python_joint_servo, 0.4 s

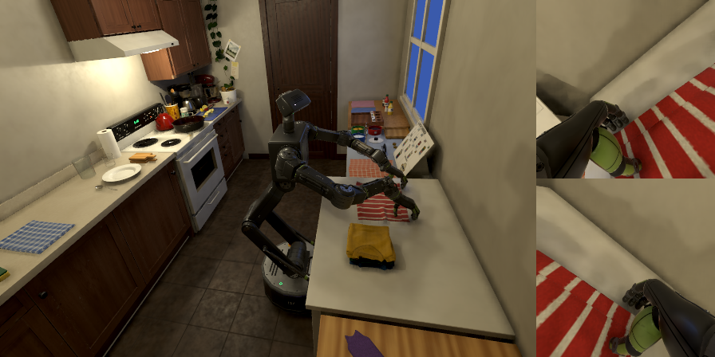R joints 73 30 -90 80 41 -57 65, 621 -132 837, 5 1 -100, 100 0 5, 63, tips 15 4 124, 21 82 125, 4 82 125, -13 83 122, -28 85 109. L joints 64 32 -77 84 35 -63 60, 608 142 837, 5 0 -100, -100 0 -5, 62, tips 15 -5 124, 21 -82 125, 4 -83 125, -12 -82 122, -28 -85 109. Torso joints 413. Base. Camera 335 -1423 1795, -27 83 -49, 96 25 -11
right.servo_j([1.270, 0.526, -1.568, 1.402, 0.709, -0.999, 1.143])
right.gripper.move(0.063)
right.move_thumb(0.015, 0.004, 0.124)
right.move_index(0.021, 0.082, 0.125)
right.move_middle(0.004, 0.082, 0.125)
right.move_ring(-0.013, 0.083, 0.122)
right.move_little(-0.028, 0.085, 0.109)
left.servo_j([1.123, 0.559, -1.352, 1.475, 0.610, -1.103, 1.054])
left.gripper.move(0.062)
left.move_thumb(0.015, -0.005, 0.124)
left.move_index(0.021, -0.082, 0.125)
left.move_middle(0.004, -0.083, 0.125)
left.move_ring(-0.012, -0.082, 0.122)
left.move_little(-0.028, -0.085, 0.109)
torso.move(0.413)
base.move(0.000, 0.000, 0.000)

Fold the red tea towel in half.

right.servo_j([1.274, 0.552, -1.562, 1.456, 0.702, -1.019, 1.161])
right.gripper.move(0.050)
right.move_thumb(0.015, 0.013, 0.124)
right.move_index(0.021, 0.077, 0.125)
right.move_middle(0.004, 0.077, 0.125)
right.move_ring(-0.013, 0.078, 0.122)
right.move_little(-0.028, 0.080, 0.109)
left.servo_j([1.145, 0.577, -1.374, 1.501, 0.623, -1.102, 1.073])
left.gripper.move(0.047)
left.move_thumb(0.015, -0.014, 0.124)
left.move_index(0.021, -0.078, 0.125)
left.move_middle(0.004, -0.078, 0.125)
left.move_ring(-0.012, -0.076, 0.122)
left.move_little(-0.027, -0.078, 0.109)
